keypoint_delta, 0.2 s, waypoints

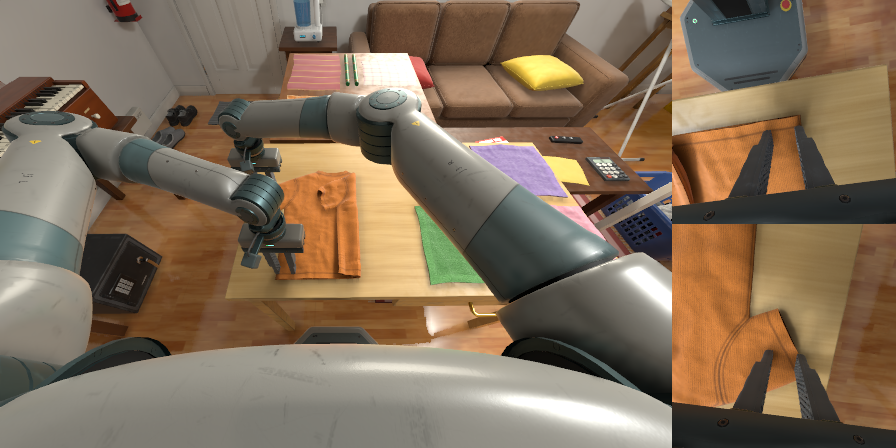R -215 562 473, 1 100 0, -100 1 0, 31. L -133 562 219, 0 100 -9, -100 0 1, 30. Base. Head 0 57. Camera 1337, 0 84 54, 100 0 0

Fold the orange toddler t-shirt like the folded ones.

R501503500495500500504500500 L501503500495500500504500499 B500500500 E500499
